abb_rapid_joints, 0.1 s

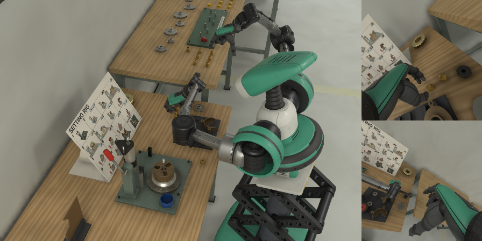R joints 135 60 -63 117 96 -109 56, 417 -203 392, 1 0 -100, 100 3 1, 70, tips 15 -11 123, 15 105 124, 6 44 75, -10 40 66, -21 39 60. L joints 101 3 -91 80 49 -90 95, 586 -89 51, 0 -1 -100, -95 -30 0, 29, tips 15 -25 124, 23 -69 125, 6 -69 125, -10 -40 66, -22 -39 60. Torso joints 140. Base. Camera -147 1186 1321, 36 -65 -67, -87 -49 1
T_ROB_R: MoveAbsJ [135.2,60.4,-63.5,116.8,96.4,-108.5,55.7], vmax, fine, tool0;
T_ROB_R: g_MoveTo 70.4;
T_ROB_R: Set_thumb [14.8,-11.1,122.9];
T_ROB_R: Set_index [14.6,105.1,123.8];
T_ROB_R: Set_middle [6.2,43.5,74.7];
T_ROB_R: Set_ring [-9.8,39.9,66.0];
T_ROB_R: Set_little [-21.4,38.7,59.7];
T_ROB_L: MoveAbsJ [100.9,3.4,-91.3,80.0,49.0,-90.3,95.0], vmax, fine, tool0;
T_ROB_L: g_MoveTo 29.1;
T_ROB_L: Set_thumb [14.9,-24.8,124.3];
T_ROB_L: Set_index [23.4,-68.6,125.3];
T_ROB_L: Set_middle [6.0,-69.3,124.8];
T_ROB_L: Set_ring [-9.8,-40.0,66.2];
T_ROB_L: Set_little [-21.5,-38.9,59.9];
Set_torso [140.4];
Set_base [0.0,0.0,0.0];

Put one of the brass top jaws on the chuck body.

T_ROB_R: MoveAbsJ [135.2,60.1,-63.6,116.8,96.2,-108.6,55.9], vmax, fine, tool0;
T_ROB_R: g_MoveTo 70.6;
T_ROB_R: Set_index [14.5,105.2,124.2];
T_ROB_R: Set_middle [6.2,43.2,74.1];
T_ROB_R: Set_ring [-9.9,39.8,66.0];
T_ROB_R: Set_little [-21.2,38.7,59.7];
T_ROB_L: MoveAbsJ [100.6,1.7,-91.7,77.8,48.4,-90.0,94.7], vmax, fine, tool0;
T_ROB_L: g_MoveTo 29.2;
T_ROB_L: Set_thumb [15.0,-24.6,124.3];
T_ROB_L: Set_index [23.5,-68.8,125.3];
T_ROB_L: Set_middle [5.9,-69.5,124.9];
T_ROB_L: Set_ring [-9.9,-40.1,66.8];
T_ROB_L: Set_little [-21.0,-38.9,60.4];
